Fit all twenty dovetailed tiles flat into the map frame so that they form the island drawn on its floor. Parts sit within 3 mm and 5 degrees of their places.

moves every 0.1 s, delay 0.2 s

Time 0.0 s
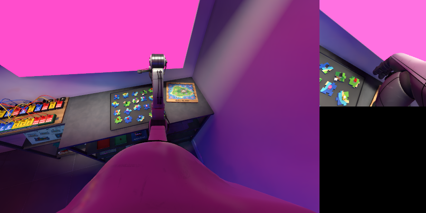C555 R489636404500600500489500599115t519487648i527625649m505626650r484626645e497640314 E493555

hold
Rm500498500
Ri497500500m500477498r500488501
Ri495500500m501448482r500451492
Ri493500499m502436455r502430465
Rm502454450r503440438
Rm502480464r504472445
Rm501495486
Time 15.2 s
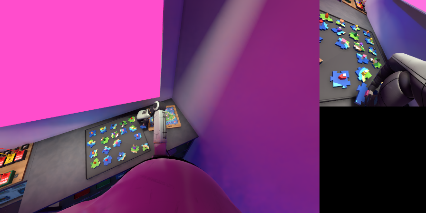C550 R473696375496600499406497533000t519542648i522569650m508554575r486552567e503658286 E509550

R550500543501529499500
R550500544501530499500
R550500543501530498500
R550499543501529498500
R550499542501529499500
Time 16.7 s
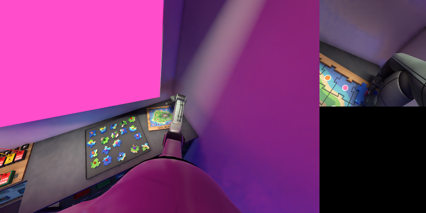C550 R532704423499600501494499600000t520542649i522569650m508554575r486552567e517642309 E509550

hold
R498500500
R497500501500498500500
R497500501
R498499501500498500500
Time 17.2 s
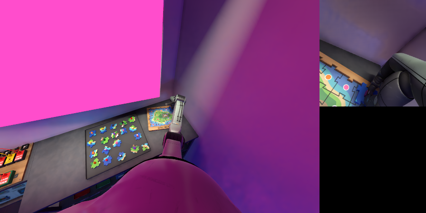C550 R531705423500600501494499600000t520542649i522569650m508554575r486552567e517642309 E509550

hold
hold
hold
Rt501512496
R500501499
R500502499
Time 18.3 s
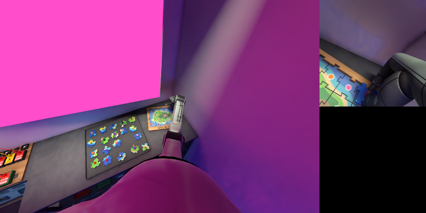C550 R530706423500600501491499600000t520542648i522569650m508554575r486552567e517642310 E509550

hold
hold
hold
R500502500t501506498i501494498
R500504500t499500500i500499500
R500503500t500499500i500501500
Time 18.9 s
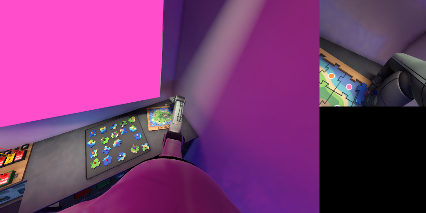C550 R530707423500600501491499600000t520542648i522569650m508554575r486552567e517642310 E509550

hold
Rt501500500i500501500
Rt500499500i499502500
Rt500495500i499506500m500500501r500500501
R500499500t500491500i498511500m500500502r500498505
R500494500t500491500i498514500m500498508r500499506
R500487500i499508500m500496508r500499506
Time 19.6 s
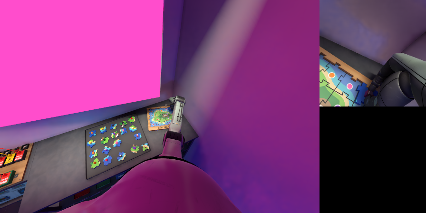C550 R530708423500600501491498600005t519539649i521571650m508554576r486552567e517642310 E509550

R498479499t500498500i500502500m500499508r500499506
R494475496i500498500m500501505r500498505
R483483488499499501500m500502504r500498504
R471494480499497503500m500500503r500499503
R459500472499496504500
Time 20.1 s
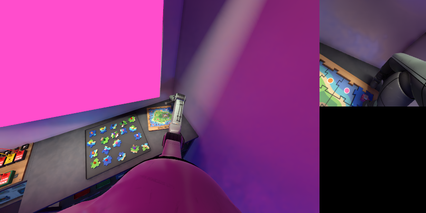C550 R529700422500600502492498600018t519530649i520583650m508552586r486549577e516644308 E509550

R450500466499496505500m500500502
R445501464499496506500
R443501464498496506500
R442501466498495506500
R442501468498495506500
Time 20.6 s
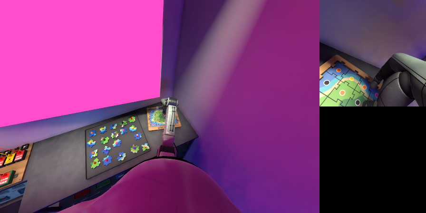C550 R502698405491600500485498599017t519530649i520582650m508552590r486548580e506657290 E509550

R441501469498495506500
R440501471498495506500
R440501472498495506500
R440501473498496506500
R439502475498496506500
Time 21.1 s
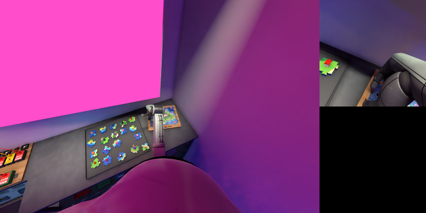C550 R472698389482598497477499597017t519530649i520582650m508552590r486548580e499662279 E509550

R439503476498495506500
R438503478498495507500
R438502479498496507500
R438502481498496506500
R437503482498495506500
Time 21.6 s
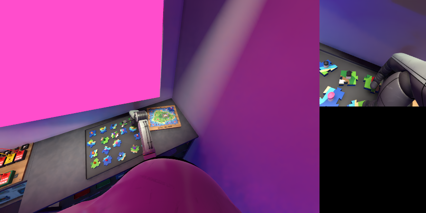C550 R434699375472596492468499595017t519530649i520582650m508552590r486548580e491663272 E509550

R436503484498495506500
R435503485497496506500
R435502487498496506500
R435503488498496506500
R435502489498496506500
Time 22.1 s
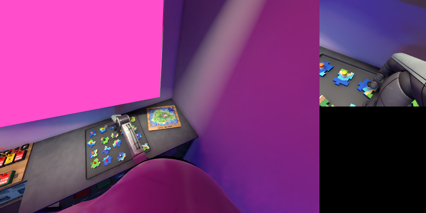C550 R399701365464592484460500592017t519530649i520582650m508552590r486548580e479660276 E509550

R436501491498496505500
R444501493498496504500
R455500495498497504500
R472500498
R487499500500500502500
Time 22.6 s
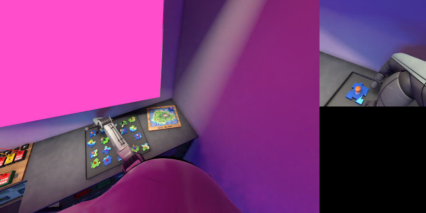C550 R367702360458588478454500589017t519530649i520582650m508552590r486548580e466653283 E509550

R496499501
hold
hold
hold
R500509500t500502500i500499500
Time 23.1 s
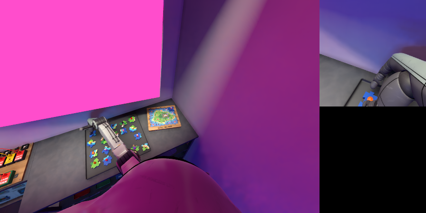C550 R359702359456587476452500588017t519530649i520582650m508552590r486548580e461650286 E509550

R500517500t500505500i500495500
R500517500t500505500
R501513500t500505500i501495500
R501508500t500504500i501495500
Rt500504500i501495500
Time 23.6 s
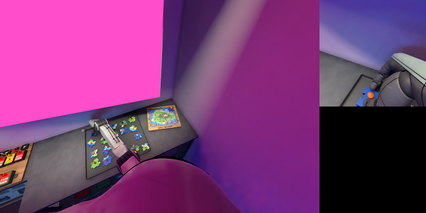C550 R359708359456587476452500588011t520535649i520578650m508553590r486548580e461650286 E509550

R500500500t500504500i500495500
Rt500504500i500495500
Rt500504500i501495500
Rt500501500i500499500
Rt500505498i501495498m500500499r500500499
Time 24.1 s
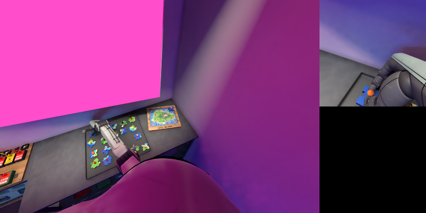C550 R359709359456587477453500588002t520540649i521571651m508553590r486548580e461650286 E509550

Rt500509497i501491497m500499496r500500496
Rt501511496i502489496
Rm500500496r500500496
R500499500t501511497m500500496r500500497
R500497500m500500496r500500497
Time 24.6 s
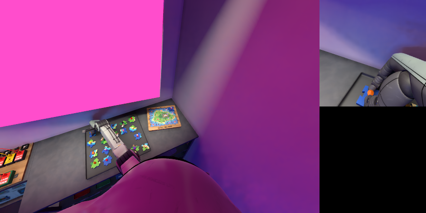C550 R359709359456587477453500588000t519542648i522569650m508552586r486548576e461650286 E509550

R500491500m500500496r500501497
R500486500m500500496r500501497
R500479500
R500475500m500500496r500501497
R500478500
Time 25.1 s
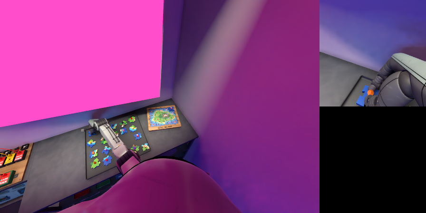C550 R359703359456587477453499588000t519542648i522569650m508552580r486549571e461650286 E509550

R500484500
R500491500t502511497m500502498r500501498
hold
hold
hold
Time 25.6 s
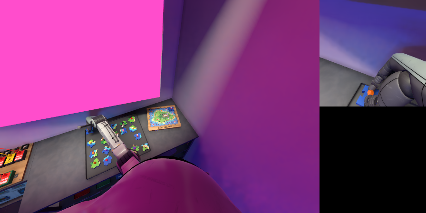C550 R359696359456587477453500588001t520542648i522569650m509554576r486551568e461650285 E509550

R504499500
R509499500
R523500502500501500500
R538499504500502500500
R552500505500503500500
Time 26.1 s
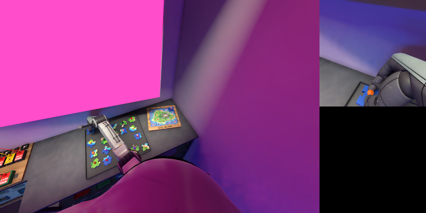C550 R362696359456587477453500588001t520542648i522570650m509554575r486551567e463651285 E509550

R562500508500504500500
R566500511499504500500
R565500513499503500500
R564501515499503499500
R563501517499504499500
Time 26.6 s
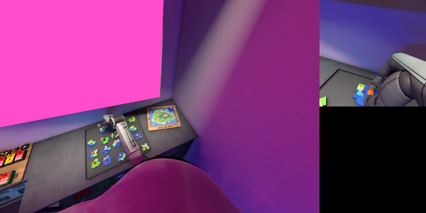C550 R397695364454586480460499591001t520542648i522570650m509554575r486551567e482661276 E509550

R562500520500504499500
R561500522500503499500
R559500525499503499500
R558501527499504499500
R557500529500504499500
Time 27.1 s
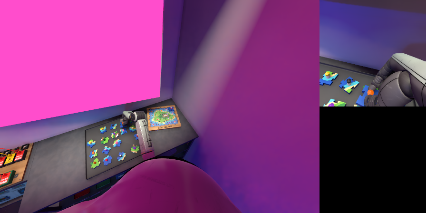C550 R428695374453587483465500594001t520542648i522570650m509554575r486551567e491663275 E509550

R555499531500504499500
R554500533499504499500
R553500536500504499500
R550500537500504499500
R547500537500504499500
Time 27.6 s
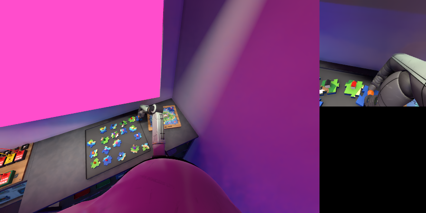C550 R462696393452587486473501596001t520542648i522569650m509554575r486551567e501658288 E509550

R540500533500503499500
R530503528500503499500
R518512522
R508521517
R500520515
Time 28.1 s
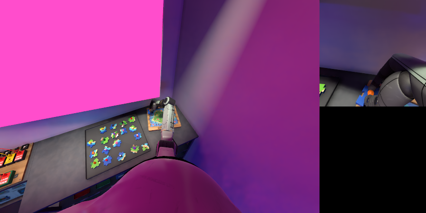C550 R482698410452587487478502598001t520542648i522569650m509554575r486551567e508649303 E509550

R497515514
R497508511t503511497r500501500
R498502508501501500500
hold
hold
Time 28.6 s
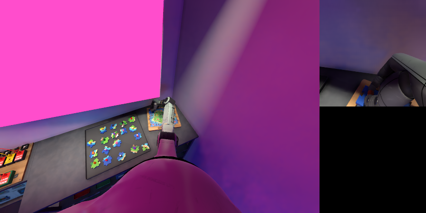C550 R482705416452587487478502598001t520542648i522569650m509554575r486552567e509643310 E509550

Rt498504499i500495499
R500500500t497495502i498506502m499498514r500496512
Rt498498502i499503502
Rt499501501i500500502
Rt499504500
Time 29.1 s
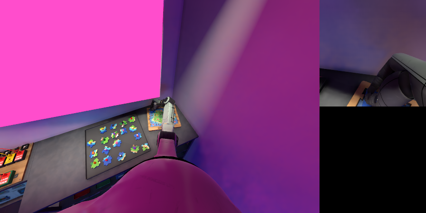C550 R482705417452587488479502598000t520545648i522567650m508552586r486548577e509643310 E509550

Rt500495500i500504500
Rt500490500i499509499
Rt500487500i498513500
Rt500488500i498513500
Rt500489500i499511500
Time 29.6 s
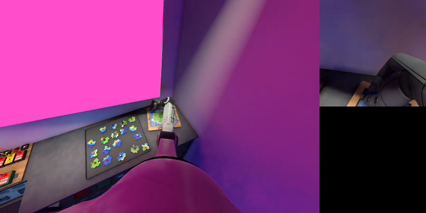C550 R482705417452587488479502598002t520541649i522571650m508552589r486548579e509643310 E509550

Rt500493500i499507500
hold
hold
hold
hold
hold
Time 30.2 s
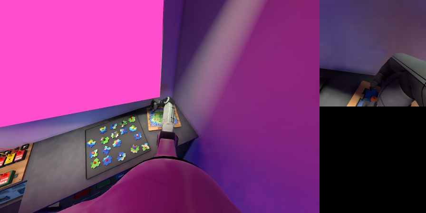C550 R482705417452587488479502598021t519528649i520584650m508552589r486548579e509643310 E509550

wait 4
R500500500500502500500
R501500499500504500500
R501499498501507500500
R501499499501510499500
R501500498501512499500
R502499497501514499500
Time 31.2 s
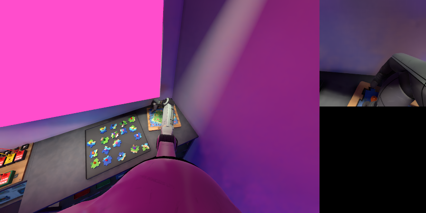C550 R482705417452587494490501599021t519528649i520584650m508552589r486548579e508647305 E509550

R501499497500515498500
R501499497500516497500
R501499497501516496500
R500499498501514495500
R500499499500512494500
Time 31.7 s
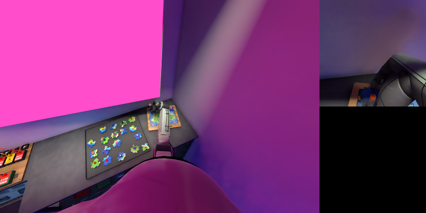C550 R483704416455589507516500599021t519528649i520584650m508552589r486548579e504653296 E509550

R500499499499510494500
R499499499499508495500
R499499500499505496500
R499500500499503497500
R500500500499502498500
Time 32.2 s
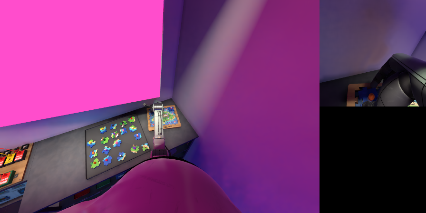C550 R483704415467593515536498593021t519528649i520584650m508552589r486548579e499656291 E509550

hold
hold
hold
R501503499504497501500t500504500i500495500
R503506498508495502500t500506500i500493500
R504508497509495502500i501493500
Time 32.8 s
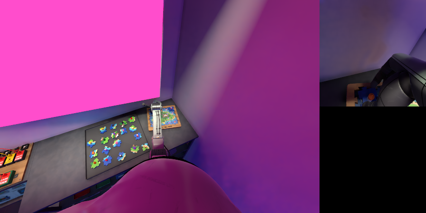C550 R483704415469594514537498593021t519528649i520584650m508552589r486548579e498656292 E509550

R504507498509496502500t500505500i501493500
R502505499506498502500t500504500i501493500
R500502500502499501500t500504500i501493500
Rt500504500i501493500
Rt500504500i501493500
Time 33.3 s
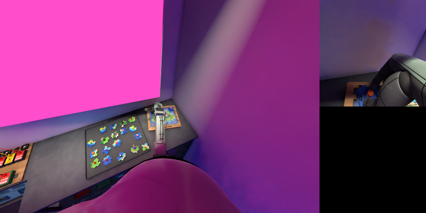C550 R485707415464590525530486594008t520536649i521574651m508552589r486548579e500659285 E509550

Rt500504500i500499499
Rt500501500i500496499
Rt500506498i501493497m500500499r500500499
Rt501509497i502487496m500500496r500500497
Rt501512496i502486495r500500496
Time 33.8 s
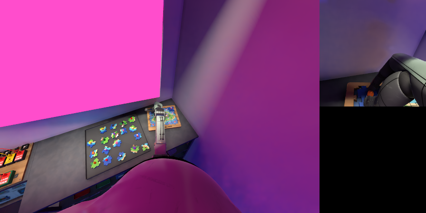C550 R485707415464590525530486594002t520539649i522569651m508552589r486548579e500659285 E509550

Ri502488496m500500496
Rm501500496r500500497
Rt501511497r500500497
R500499500500501500500m500500496r500501497
R500498500499502500500m500500496r500501497
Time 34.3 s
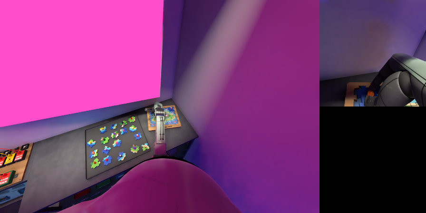C550 R485707415464590525530486594001t519540648i522567650m508552583r486548574e500659285 E509550

R500496501497503499500r500501497
R499494502494505498500m500500497r500501497
R497495503493507498500
R495496503493507499500t502511497m500501498r500501498
R494498501494506499500
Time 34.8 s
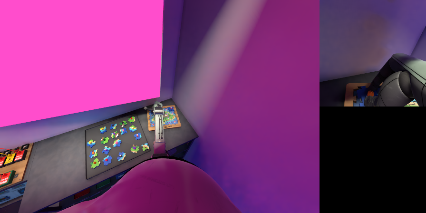C550 R484705415467592522536491593001t519540648i522567650m508553578r486550570e499658288 E509550

R494498501496504499500m500501498r500502498
R495499500498502499500
R497499500
hold
hold
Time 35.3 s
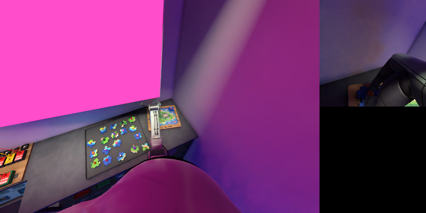C550 R482704416470594517544498590002t519540648i522567650m508554576r486552567e497656291 E509550

R500500502499505499500
R500501503498509499500
R499502502499506499500
R500504500
R500504499
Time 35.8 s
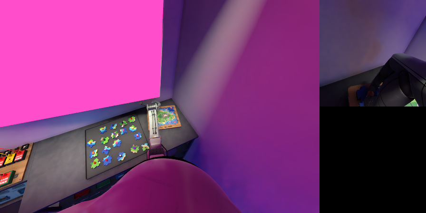C550 R482705417472594518550499586002t519540648i522567650m508554575r486552567e495655293 E509550

R500504499
R500503500
R500503500
hold
hold
